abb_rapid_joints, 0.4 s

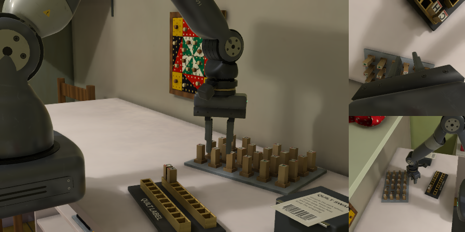R joints 4 46 94 0 40 -51, 491 -34 85, -1 0 -100, -73 69 1, 32. Torso joints 580. Base. Camera -77 -730 351, 53 82 -21, 84 -54 1
MoveAbsJ [4.5,45.8,94.2,0.0,40.4,-51.1], vmax, fine, tool0;
g_MoveTo 32.0;
Set_torso [579.8];
Set_base [0.0,0.0,0.0];

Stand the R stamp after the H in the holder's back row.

MoveAbsJ [3.8,56.1,71.9,0.2,52.1,-24.4], vmax, fine, tool0;
Set_base [-0.2,0.2,0.0];
